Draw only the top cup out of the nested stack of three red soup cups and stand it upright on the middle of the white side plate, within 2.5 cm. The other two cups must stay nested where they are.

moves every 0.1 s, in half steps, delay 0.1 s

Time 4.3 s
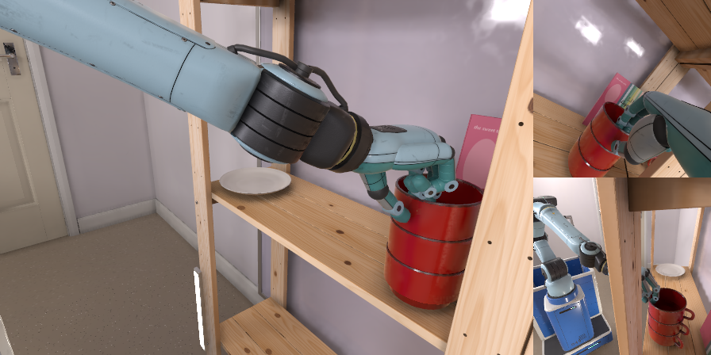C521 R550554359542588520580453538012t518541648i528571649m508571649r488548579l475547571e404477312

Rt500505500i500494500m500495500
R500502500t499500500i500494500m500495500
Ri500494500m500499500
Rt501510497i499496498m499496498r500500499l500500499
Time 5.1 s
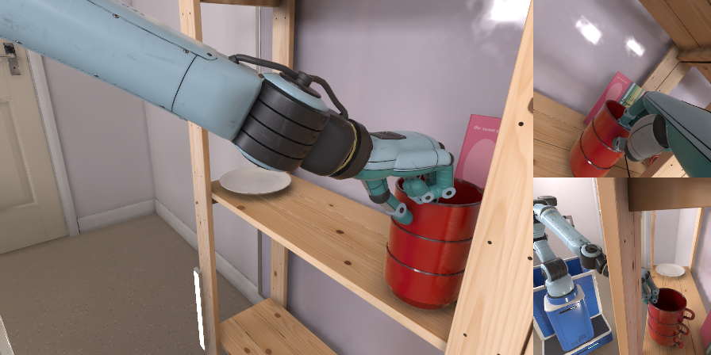C521 R550555359542588520580453538001t518547648i528565649m507567649r488548575l475547568e404478312

Rr500500497l501501497
Rr500500497l500500497
Rr500501497l500500497
hold
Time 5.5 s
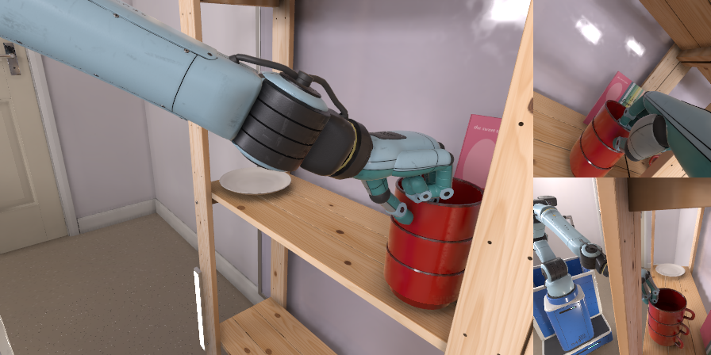C521 R550555359542588520580453538001t518547648i528565649m507567649r488548571l475548564e404478312

Rm500489495r500501497l500501498
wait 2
Rt503520492r499501498l500501499
hold
R500496500
Rr500502499
hold
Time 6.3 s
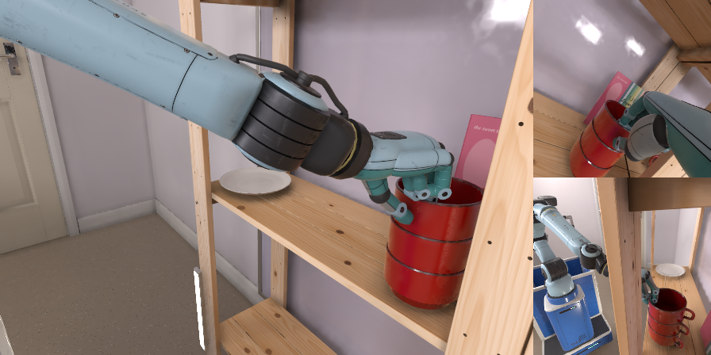C521 R550555359542588520580453538001t518547648i528565649m508566649r488550567l474549561e404478312

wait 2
R500486500
R500474500
R500456500
R500444500
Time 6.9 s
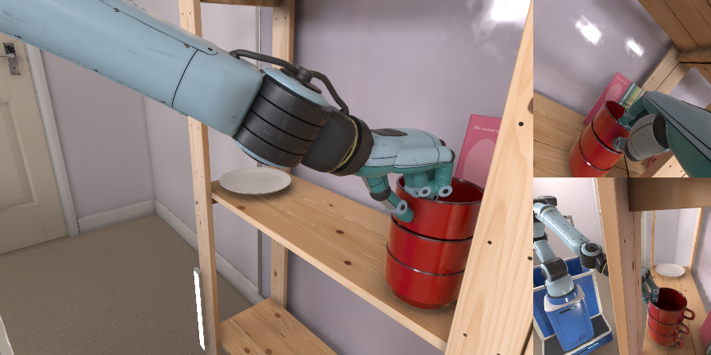C521 R550554359542589520580453538001t518547648i528565649m508566649r488551567l474549561e404477312

R498442501
R498448499
R498464499
hold
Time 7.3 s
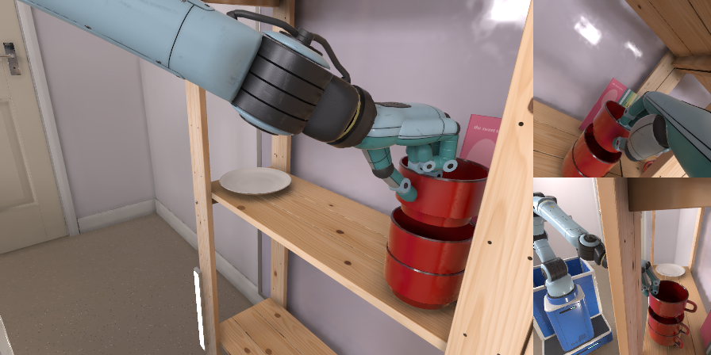C521 R550546359542588520580453538001t518547648i528565649m508566649r488551567l474549561e404470312

R500490500
R500496500501500498500
hold
hold
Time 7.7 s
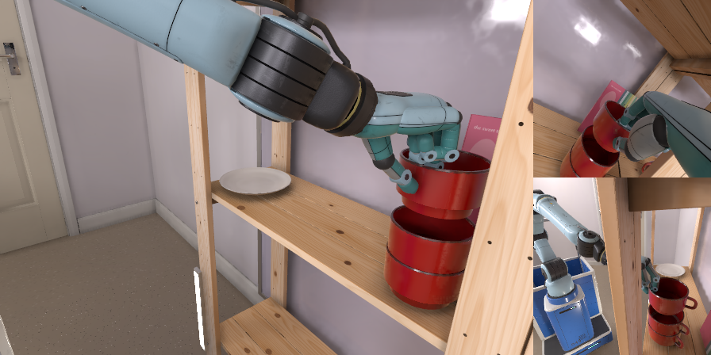C521 R550544359542588520580453538001t518547648i528565649m508566649r488551567l474549561e403468312

hold
R492498515500498500500
R480498533502494499500
R465498560501490498500e483508499
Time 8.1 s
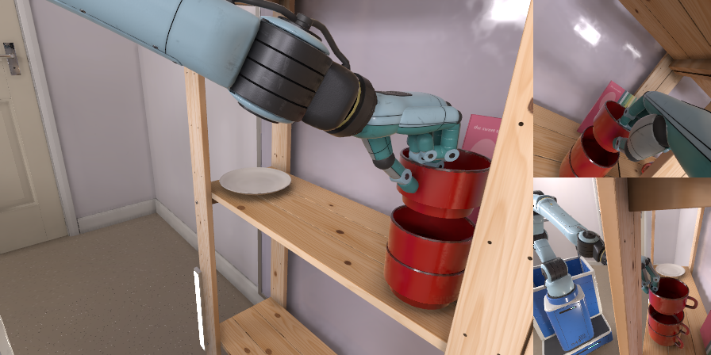C521 R550543360543588520580453538001t518547648i528565649m508566649r488551567l474549561e403469312

R450496582501484498500e479510498
R441496602501478498500e481508497
R434498614502472499500e485506498
R430500619502468499500e492506500
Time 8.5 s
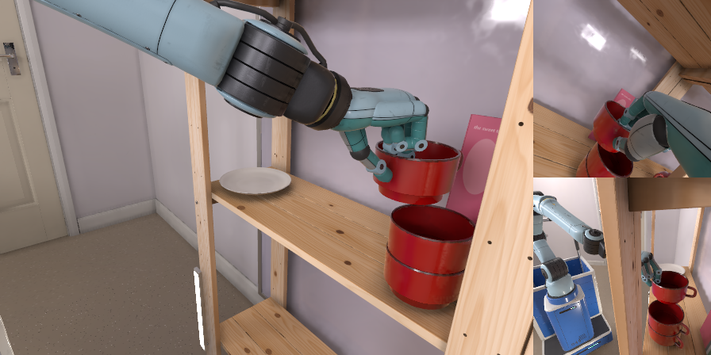C521 R543543371542588523576452543001t518547648i528565649m508566649r488551567l474549561e400469312

R428500622502466499500e499506502
R428504622502462499500e505506505
R428506622502460499500e513506509
R428508622502458499500e518508514
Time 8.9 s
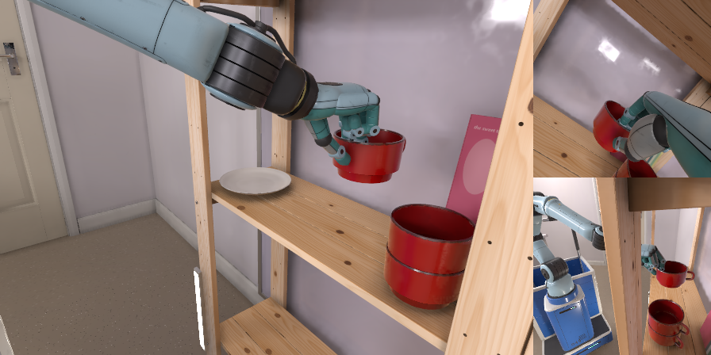C521 R532544391537588530568452556001t518547648i528565649m508566649r488551567l474549561e400470312

R428510622502458499500e523510516
R428512622504458499500t504520493m498489494e529512521
R431514623504458501500e535514528
R431518623504458501500e538516533
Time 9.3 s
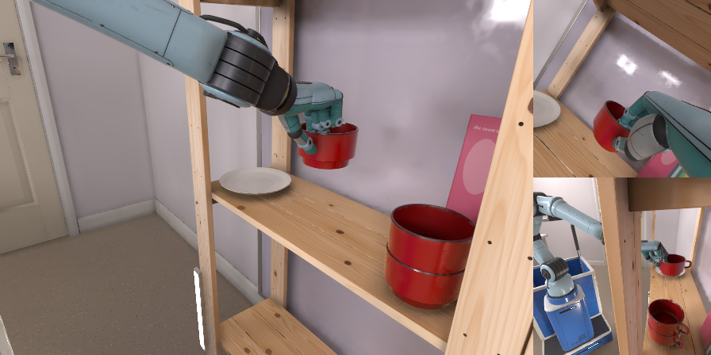C521 R520546411530588537553452570001t518547648i528565649m508566649r488551567l474549561e403470314

R430522621504460501500e539520537
R430528621502462499500e540522541
R432532621504464499500e540526545
R433538618504468499500e539530549
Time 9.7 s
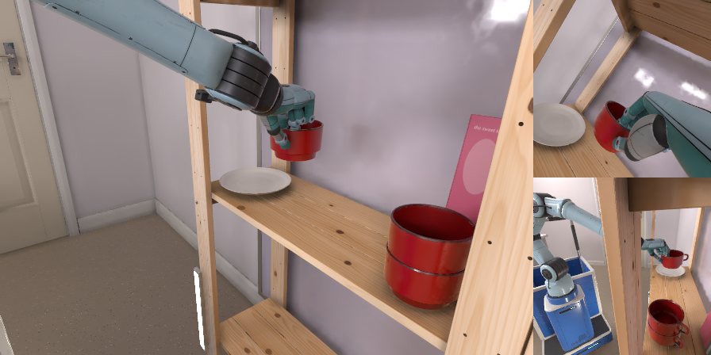C521 R509549431521588543537452580001t518546648i528565649m507566649r488551567l474549561e409472320

R433546616504472501500e538536554
R436558611502478501500e532542555
R438570607e528552555
R448580589502492499500
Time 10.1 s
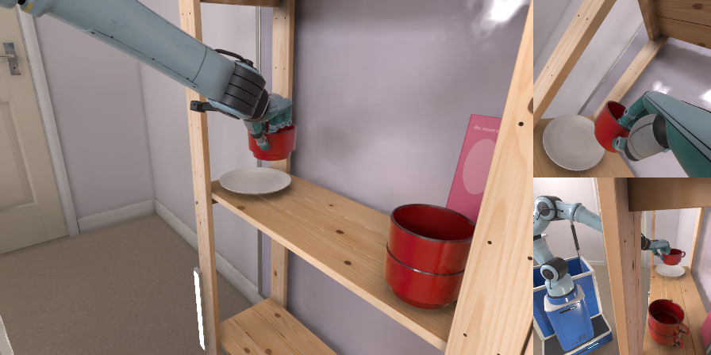C521 R498556450513588546524452584001t518546648i528565649m507566649r488551567l474549561e415477328

R459586568504496499500
R474578542
R488562522e513532523
R496538509e511514516
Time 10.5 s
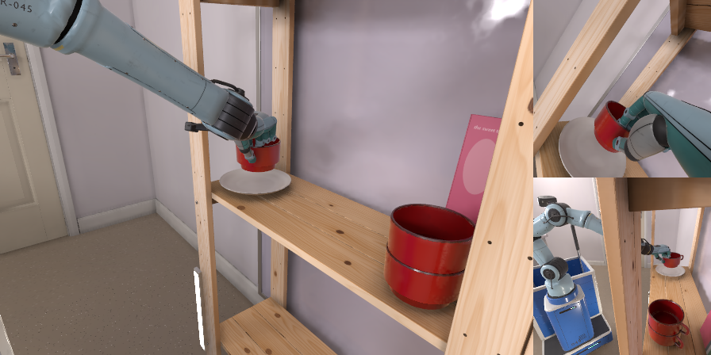C521 R491569462512588547521452585001t518546648i528565649m507566649r488551567l474549561e418485335

R499518502e507504509
Re502504501
hold
hold
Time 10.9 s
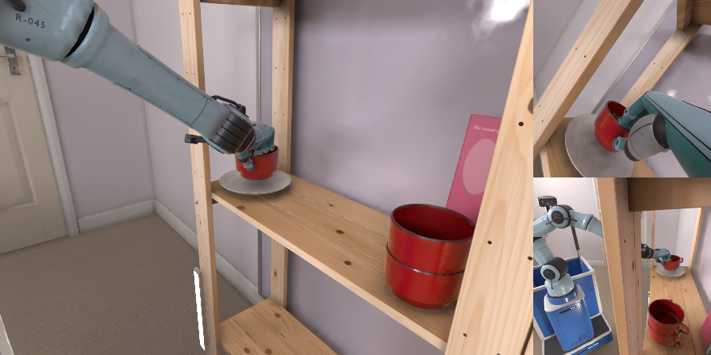C521 R490574463512587547521451585001t518546648i528565649m507566649r488551567l474549561e419487337

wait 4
R500500500
hold
hold
hold
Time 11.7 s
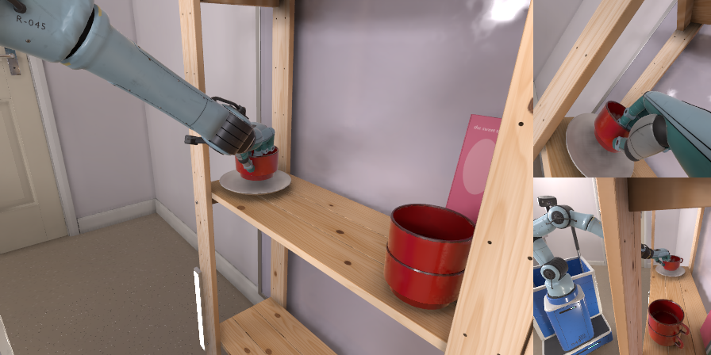C521 R490574463512587547521451585001t518546648i528565649m507566649r488551567l474549561e419487337

hold
R496510499
R492522502
R492528502e505508509
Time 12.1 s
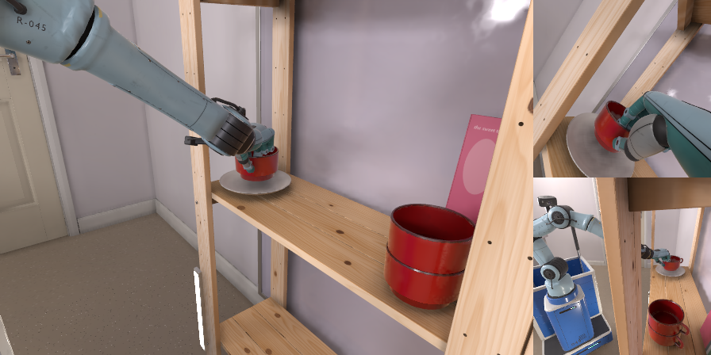C521 R490575463512587547521451585001t518546648i528565649m507566649r488551567l474549561e419487337

R494526502
R496522501
R498518501
R498510501
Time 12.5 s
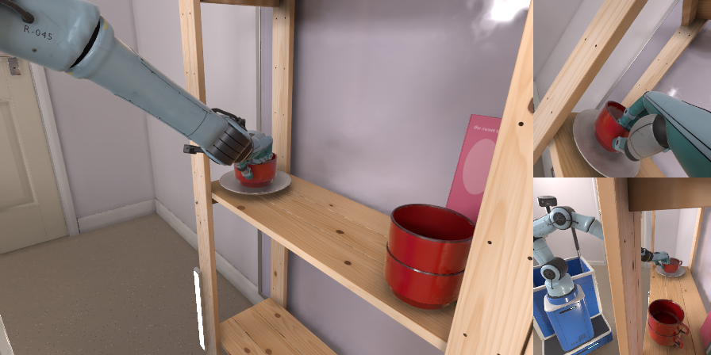C521 R489580464512587547521451585001t518546648i528565649m507566649r488551567l474549561e420489339

Rt503520493i498489496m500490495
hold
hold
R500502500501500502500t501510497i499494498m499495498
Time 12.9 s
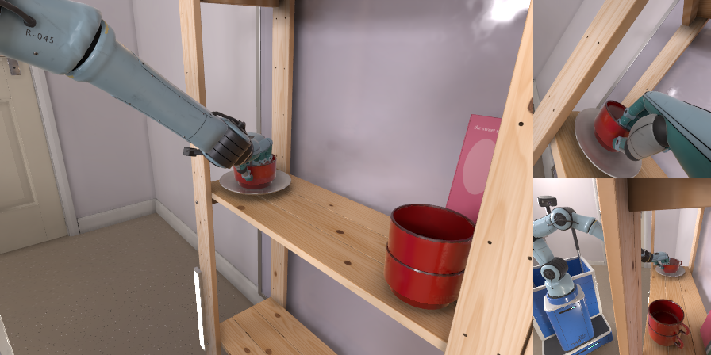C521 R489581464512587548521451585001t518546648i528565649m508566649r488551567l474549561e420489339

R500504500t500500499i499500500m499500500
Rt500499500i500501500m499500500
R499504498500500500500i500501500m500501500
R499504498t500499500i500501499
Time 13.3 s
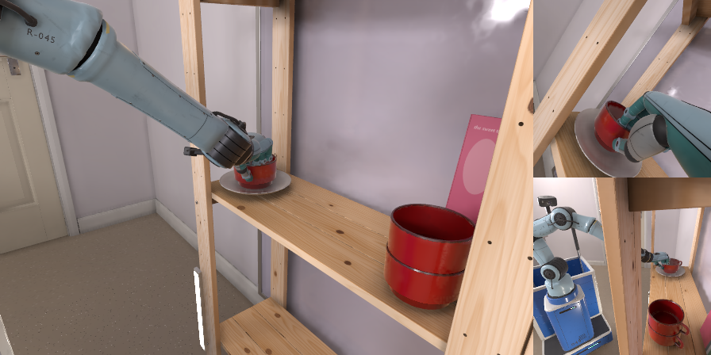C521 R489581464511587548521451585005t518545648i528567650m507568650r488551567l474549561e421489339

Rm500501499
Rt500495500i499504500m500504499r500500501
R500498500t500491500i500509500m500509499r500499502l501498504
R499482498t500489500i500511500m500511500r500497507l500498504
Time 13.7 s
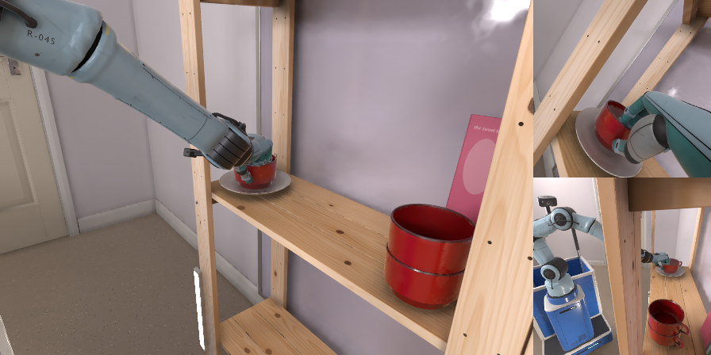C521 R489582464511587547521451585011t518542648i528570649m507571649r488551567l474549561e421489339

R498464494t500489500i500511500m500511500r500499504l501498507
R495438481t500489500i500510500m500510500r500497505
R492418463t500489500i500510500m500510500r500498504l501499505
R485406440t500489500i500510500m500510500r500498504l500500502
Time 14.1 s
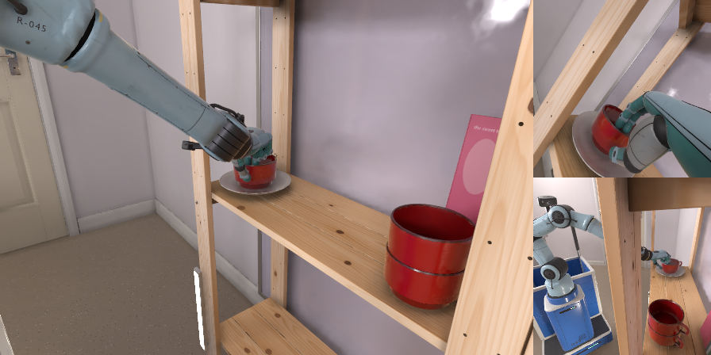C521 R489575462511587548521451585039t518528648i528584649m507585649r488548574l475547568e420487338

R481408418l500500502
R477420405m500503500r500501502e441444421
R475436403
R479454417
